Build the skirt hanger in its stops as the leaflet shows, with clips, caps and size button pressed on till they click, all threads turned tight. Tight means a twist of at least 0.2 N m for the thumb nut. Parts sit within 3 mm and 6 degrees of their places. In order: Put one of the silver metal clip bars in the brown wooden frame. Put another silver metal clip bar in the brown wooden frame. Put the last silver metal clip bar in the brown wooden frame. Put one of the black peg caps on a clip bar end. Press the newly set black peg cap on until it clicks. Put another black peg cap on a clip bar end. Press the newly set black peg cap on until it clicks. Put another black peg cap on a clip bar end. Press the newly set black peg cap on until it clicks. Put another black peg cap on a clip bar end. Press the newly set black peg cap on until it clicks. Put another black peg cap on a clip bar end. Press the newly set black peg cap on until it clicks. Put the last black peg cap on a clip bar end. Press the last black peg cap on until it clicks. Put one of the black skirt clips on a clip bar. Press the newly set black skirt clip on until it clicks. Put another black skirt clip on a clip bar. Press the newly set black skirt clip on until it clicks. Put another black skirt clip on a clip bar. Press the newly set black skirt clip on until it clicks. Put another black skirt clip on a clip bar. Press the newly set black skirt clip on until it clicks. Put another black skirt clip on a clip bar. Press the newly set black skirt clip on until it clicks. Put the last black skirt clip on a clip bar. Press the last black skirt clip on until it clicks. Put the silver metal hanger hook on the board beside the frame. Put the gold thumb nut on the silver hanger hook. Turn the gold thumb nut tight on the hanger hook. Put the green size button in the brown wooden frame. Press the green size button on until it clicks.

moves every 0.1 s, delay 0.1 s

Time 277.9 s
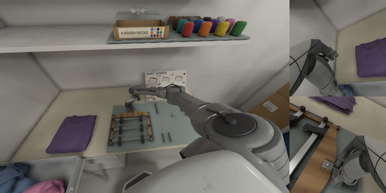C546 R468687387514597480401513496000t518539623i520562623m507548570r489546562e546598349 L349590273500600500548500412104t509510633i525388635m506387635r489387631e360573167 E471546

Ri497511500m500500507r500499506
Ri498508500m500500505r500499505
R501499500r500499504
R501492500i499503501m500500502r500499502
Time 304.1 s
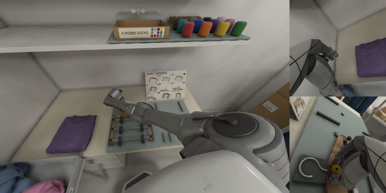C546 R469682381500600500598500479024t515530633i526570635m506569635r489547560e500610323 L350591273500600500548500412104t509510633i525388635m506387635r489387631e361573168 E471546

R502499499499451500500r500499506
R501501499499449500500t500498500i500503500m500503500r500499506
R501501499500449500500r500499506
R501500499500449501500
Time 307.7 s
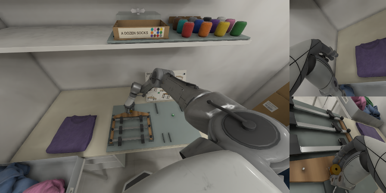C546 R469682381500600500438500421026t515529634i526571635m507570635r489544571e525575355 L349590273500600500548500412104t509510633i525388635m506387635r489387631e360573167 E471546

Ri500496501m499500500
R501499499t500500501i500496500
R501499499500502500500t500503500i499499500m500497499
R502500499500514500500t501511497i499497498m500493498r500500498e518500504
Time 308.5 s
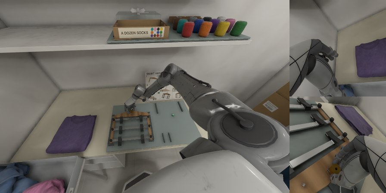C546 R469682381501600500407501464020t515531634i526568635m507566635r489544568e540572359 L349590273500600500548500412104t509510633i525388635m506387635r489387631e360573167 E471546

R501498499500554501500t501513496i499494498r500500497
R501499499500554501500t501515496i499493498m500494497r500500497
R501499499501554501500t501516495i499492498m500493497r500501497
R501498499501554500500t501516495r500501497e511534487
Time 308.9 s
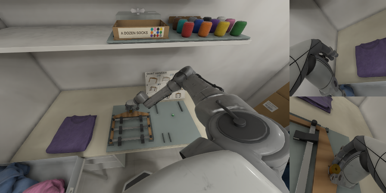C546 R469682381501600499409501542019t515531634i526568635m507565635r489544564e558576358 L349590273500600500548500412104t509510633i525388635m506387635r489387631e360573167 E471546

R501499499501554500500t501518495i498491498m499492497
R500499499501554500500t501517495r500501498e482529490
R500499499501554500500t501517495
R500499499501554500500t501518495r500501499e464527489
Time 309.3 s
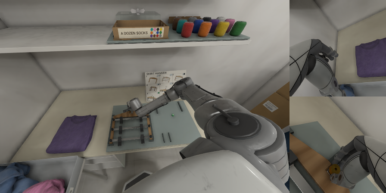C546 R469682382500600499467501594018t515531634i526567635m506564635r489545561e559589353 L349590273500600500548500412104t509510633i525388635m506387635r489387631e360573168 E471546

R501499499501554499500t501518495m500494498r499501499
R501499499501554499500t501519494i499492497e455525485
R500499499501554499500t501519494
R500499499500554499500t501519494e450518481
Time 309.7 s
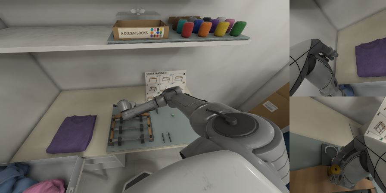C546 R469682381499600500545501590018t515531634i526566635m506564635r488546560e544601348 L349591273500600500548500412104t509510633i525388635m506387635r489387631e360573168 E471546

R500499499500554499500t501519495i499493498
R500499500500554499500t501519495
R500499500500554499500t501519494e447501481
R501499500501551499500t501519494
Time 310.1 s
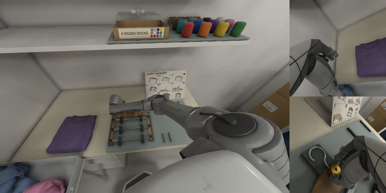C546 R469682381499600499595501530018t515531634i526567635m506564635r488546560e525608339 L349591273500600500548500412104t509510633i525388635m506387635r489387631e360573168 E471546

R501499501501544499500t501518494
R500498502500539500500t501518494e450485483
R502498500500528500500t501518495e457487484
Rt500516495i498491497m500491496
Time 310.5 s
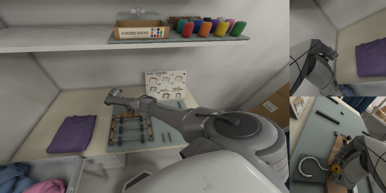C546 R469682381499600499595500468019t516532634i526568635m506566636r488546560e506604333 L350590273500600500548500412104t509510633i525388635m506387635r489387631e360573168 E471546

R503499499501503499500t500516495
Rt500517495
Rt500517495
R502498499t500517495
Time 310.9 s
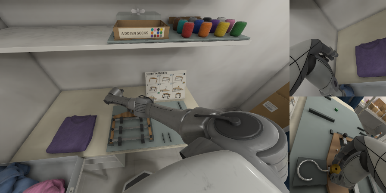C546 R469682381500600500593500463019t515532634i526567635m506565635r488546560e500602330 L350591273500600500548500412104t509510633i525388635m506387635r489387631e360573168 E471546

Rt500517495
Rt500517495
Rt500517495
Rt500517495
Rt500510497i499495498m500496498
R503499499500499500500t500501500i500499500m500499500
R503499499500498501500t500499500i500501500m500501500
R502498499500496501500
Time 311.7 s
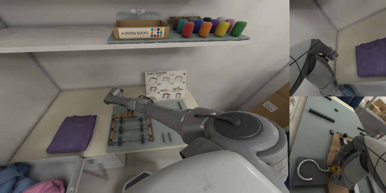C546 R469682381500600500593499464021t515531634i526568635m506566636r488546560e501603330 L350591273500600500548500412104t509510633i525388635m506387635r489387631e361573168 E471546

R502499499500491500500t500499500i500501500m500501500
R502499499500482500500i500501500m500501500
R502499499500471500500t499496500i500504500m500505500
R503499500500460500500t499494500i500507500m500511499r500498505
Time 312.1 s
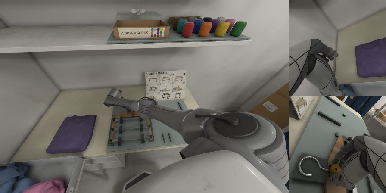C546 R469682381500600500599500483024t515529634i526570635m506568636r488546560e506606331 L350591273500600500548500412104t509510633i525388635m506387635r489387631e361573168 E471546

R502499499500452501500m501509500r501499506e545513511
R502500499500450501500t500498500m501505500r500500507
R502500499500450500500r500499506e546499517
R501500500500450500500m500499500r500499505
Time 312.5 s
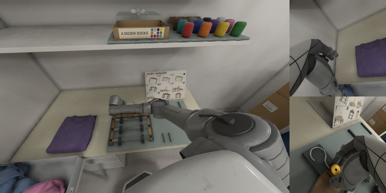C546 R469682381500600500586500551037t514524634i526577636m507577635r489545567e525612335 L349591273500600500548500412104t509510633i525388635m506387635r489387631e360573168 E471546

R501500500500449501500r501498503e546487519
R501499500499449501500
R502499501499450501500r500500501e543478518
R501499501500450501500
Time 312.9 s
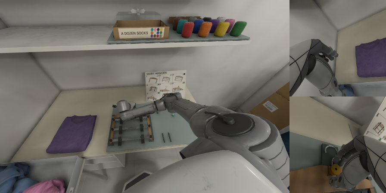C546 R469682381501600500527500596036t514524634i526577636m507576635r490543571e545607343 L349591273500600500548500412104t509510633i525388635m506387635r489387631e360573168 E471546

R501499501500449501500e537473515
R500499501499449501500
R500498501499450502500
R501498501499450502500e517468513
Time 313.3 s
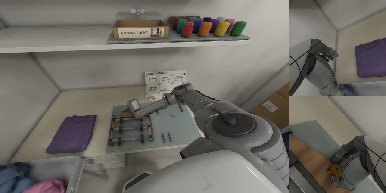C546 R469682381502600501453500588036t514524634i526577636m507576635r489544571e560596349 L349591273500600500548500412104t509510633i525388635m506387635r489387631e360573168 E471546

R501498502499449501500
R500498502498449501500
R499498502498450501500
R499497503499450502500
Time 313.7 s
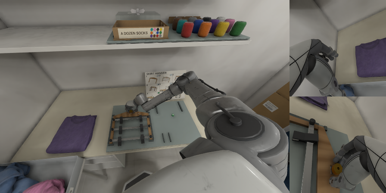C546 R469683380501600500405501532036t514524634i526577636m507576635r489544571e562582355 L349591273500600500548500412104t509510633i525388635m506387635r489387631e360573168 E471546

R500495504500450501500e442466510
R499494504500450501500e445489501
R499495502499449500500e453515493
R499496501499449499500e458535486
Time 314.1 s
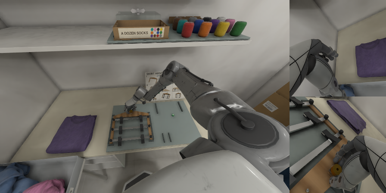C546 R469683381499600501409499458036t514524634i526577636m507576635r489544571e542569360 L349591273500600500548500412104t509510633i525388635m506387635r489387631e360573167 E471546

R501498501499459498500e465538482
R502498501499479499500
R500497500
hold
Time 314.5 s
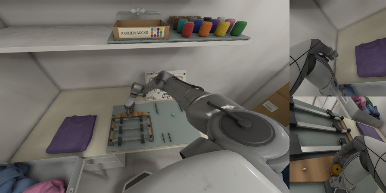C546 R469682381499600500439500421036t514524634i526577636m507576635r489544571e531580355 L349591273500600500548500412104t509510633i525388635m506387635r489387631e361573167 E471546

hold
hold
Rt500501500i500498500m500499500
R500499500t501505500i500494500m500495500
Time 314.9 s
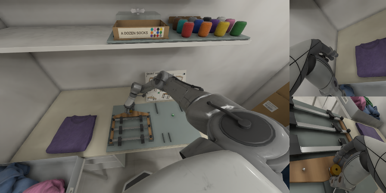C546 R469682381500600500438500421036t514524634i526577636m507576635r489544571e530580355 L349590273500600500548500412104t509510633i525388635m506387635r489387631e360573167 E471546

Re498507497
Rt501504500i500494500m500495500
R502498499500500500500t501504500i500494500m500495500
Ri500494500m500495500
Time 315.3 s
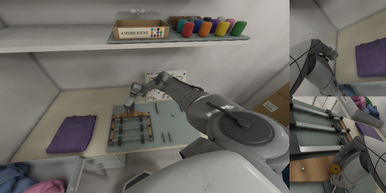C546 R469682381500600500438500421025t515529634i526570636m507571635r489544571e530581355 L349590273500600500548500412104t509510633i525388635m506387635r489387631e360573167 E471546

R501499499t501504500i500498500m500495500
Rt500499500m500495500
R502499499500501500500t500504499i499495499m500498499
R502499499500506500500t501511497i498492498m500496498r500500497e506503500
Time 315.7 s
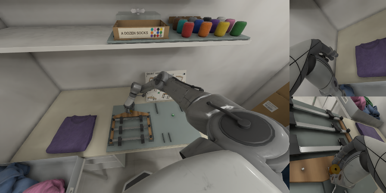C546 R468682381500600500438500421022t515530634i526568636m507566636r489544571e530581355 L349591273500600500548500412104t509510633i525388635m506387635r489387631e360573167 E471546

R502500500500524500500t501515496i498491497m500495497
R502500500500543500500t501514497r500500497
R502499500501551501500t501515496i499491497m499494497r500500497
R502499500501554501500t501517495i499490497r500500497
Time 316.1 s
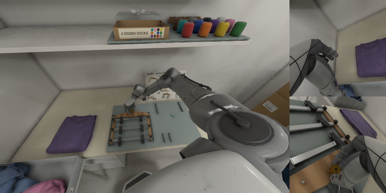C546 R469682381501600500411501455019t515531634i526567636m507566635r489544568e540578357 L349591273500600500548500412104t509510633i525388635m506387635r489387631e360573167 E471546

R501499500500554501500t502518495i498489497m499493497r500500497
R501499499500554501500t502519494m500492497r500501497
R501499499501554501500t501519495r500501497e518509496
R501499499501554500500t501519494m500493497r500501497
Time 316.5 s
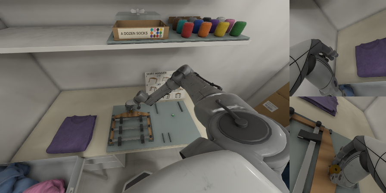C546 R468682381500600500405500533018t515531634i526566636m506565635r489544564e555574358 L349591273500600500548500412104t509510633i525388635m506387635r489387631e360573167 E471546

R501499499500554500500t501519494r500501497
R501499499501554500500t501520494
R501499499501554500500t501520494r500501498e476525493
R501499499501554499500t501520494r500501499
